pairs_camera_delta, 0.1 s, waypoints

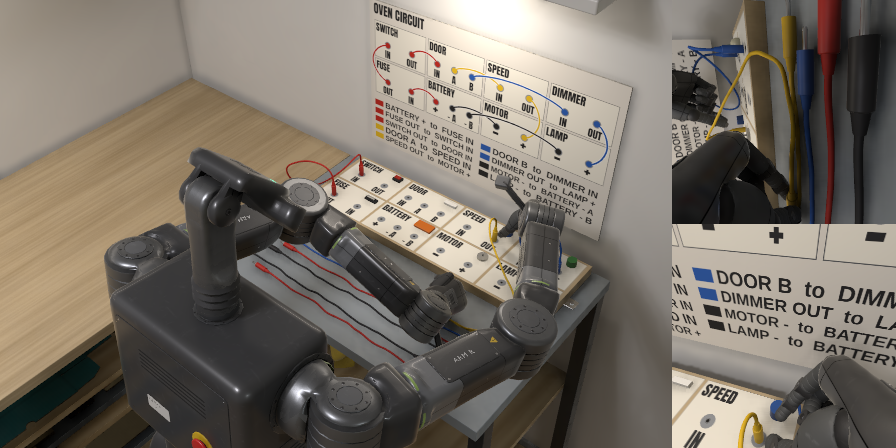R 357 11 1673, -38 39 84, 67 -51 54, 5, tips 15 32 124, 16 61 126, 7 44 74, -9 40 65, -21 39 60. L 190 156 1604, -32 6 95, -90 29 -32, 0, tips 15 -37 125, 16 -57 127, 7 -44 66, -10 -40 59, -21 -40 54. Base. Camera 1186, -5 -76 -65

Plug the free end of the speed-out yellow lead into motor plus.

R: position x=+0 y=+1 z=+0 rotation rx=+0.3 ry=-0.2 rz=+0.2 grip=-1 thumb thumb_x=+0 thumb_y=+0 thumb_z=+0 index index_x=+0 index_y=+0 index_z=+0 middle middle_x=+0 middle_y=+0 middle_z=+0 ring ring_x=+0 ring_y=+0 ring_z=-1 little little_x=+0 little_y=-1 little_z=-1 | L: position x=+3 y=-17 z=-12 rotation rx=+0.0 ry=+0.0 rz=-0.1 thumb thumb_x=+1 thumb_y=-9 thumb_z=-2 index index_x=+2 index_y=+10 index_z=-3 middle middle_x=+0 middle_y=+0 middle_z=-2 ring ring_x=+0 ring_y=-1 ring_z=-2 little little_x=+0 little_y=-1 little_z=-1 | base forward=+0 left=+0 turn_left=+0.0
